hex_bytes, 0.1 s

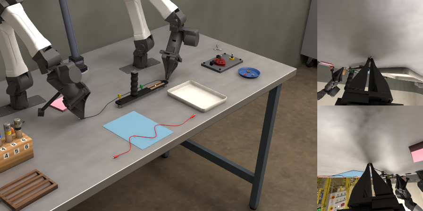R -243 924 1515, 60 77 22, -39 4 92, 6. L 80 924 1867, -23 78 -58, 95 6 -30, 6. Camera 937, 2 50 87, 100 -4 0

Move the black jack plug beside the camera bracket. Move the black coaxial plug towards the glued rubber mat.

7FC7EC8018137FE7EFA878007C27FE8318077CAB65
